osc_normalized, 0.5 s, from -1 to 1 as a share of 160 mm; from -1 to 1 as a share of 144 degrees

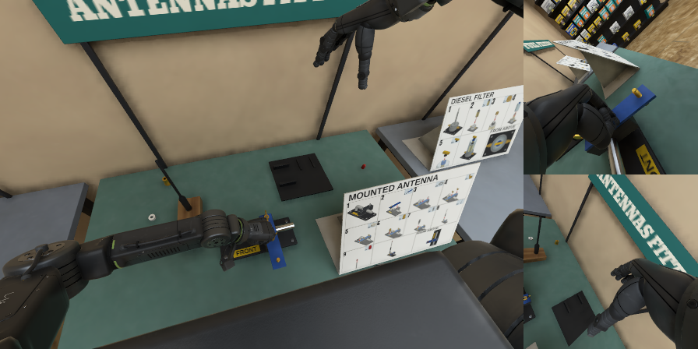R 439 -242 519, 0 1 -100, 91 42 0, 81, tips 13 -10 103, 18 89 104, 3 90 105, -11 90 102, -24 88 86. L 296 -75 99, 0 -16 -99, 0 99 -16, 0, tips 18 -37 67, 16 -34 102, 5 -37 63, -8 -34 55, -19 -33 50. Base. Head -14 55. Camera 122 -19 711, 56 -14 -82, -24 -97 0

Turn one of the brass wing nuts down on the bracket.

[0.002, -0.002, -0.001, 0.000, 0.000, 0.000, -1.00, 0.000, 0.000, 0.000, 0.000, 0.000, 0.000, 0.000, 0.000, 0.000, 0.000, 0.000, 0.000, 0.000, 0.000, 0.000, 0.002, -0.001, -0.001, 0.000, 0.000, 0.000, 1.00, 0.000, 0.000, 0.000, -0.005, -0.043, 0.019, 0.000, 0.000, 0.000, 0.000, 0.000, 0.000, 0.000, 0.000, 0.000, 0.000, 0.000, 0.000, 0.000, 0.000]
